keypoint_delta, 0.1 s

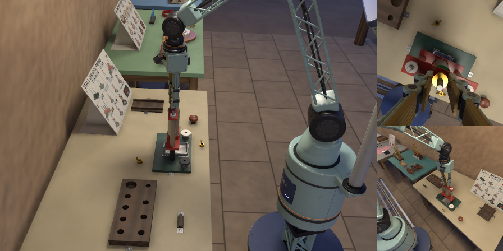R -30 897 1471, 0 100 0, -24 0 97, 31. Base. Camera 1185, 2 57 82, 100 -4 0

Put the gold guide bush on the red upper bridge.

R501503501491501530506501470 B500500500
